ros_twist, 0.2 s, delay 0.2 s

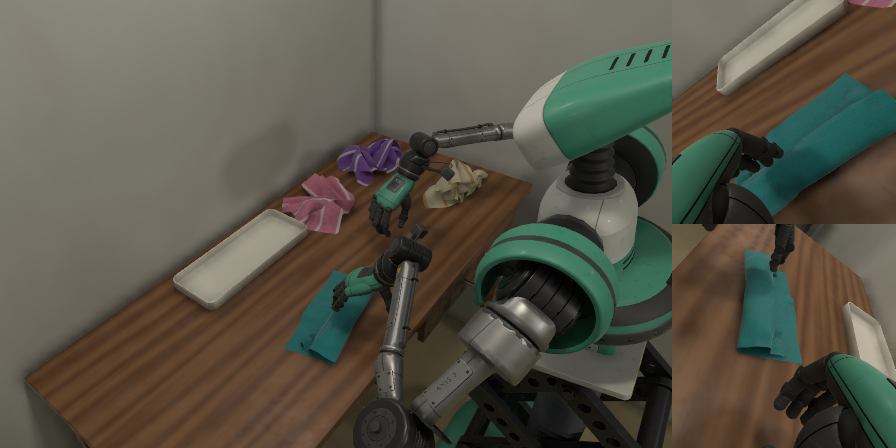R 471 -111 863, 0 -1 -100, 31 95 -1, 32, tips 15 23 124, 21 70 125, 4 71 125, -12 71 122, -27 72 109. L 387 152 860, -6 -1 -100, -99 -12 6, 96, tips 15 12 123, 21 -106 124, 4 -106 126, -13 -107 122, -28 -103 103. Base. Camera -20 814 1708, 46 -63 -62, -83 -56 -4

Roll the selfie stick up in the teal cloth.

right_twist: {linear: {x: 0.031, y: 0.149, z: -0.011}, angular: {x: 0.00, y: 0.01, z: 0.10}}
right_gripper: {position: 0.032}
right_thumb: {thumb_x: 0.000, thumb_y: 0.000, thumb_z: 0.000}
right_index: {index_x: 0.000, index_y: 0.000, index_z: 0.000}
right_middle: {middle_x: 0.000, middle_y: 0.000, middle_z: 0.000}
right_ring: {ring_x: 0.000, ring_y: 0.000, ring_z: 0.000}
right_little: {little_x: 0.000, little_y: 0.000, little_z: 0.000}
left_twist: {linear: {x: 0.001, y: 0.000, z: -0.009}, angular: {x: 0.00, y: 0.00, z: 0.00}}
left_gripper: {position: 0.096}
left_thumb: {thumb_x: 0.000, thumb_y: 0.000, thumb_z: 0.000}
left_index: {index_x: 0.000, index_y: 0.000, index_z: 0.000}
left_middle: {middle_x: 0.000, middle_y: 0.000, middle_z: 0.000}
left_ring: {ring_x: 0.000, ring_y: 0.000, ring_z: 0.000}
left_little: {little_x: 0.000, little_y: 0.000, little_z: 0.000}
cmd_vel: {linear: {x: 0.000, y: 0.000}, angular: {z: 0.00}}
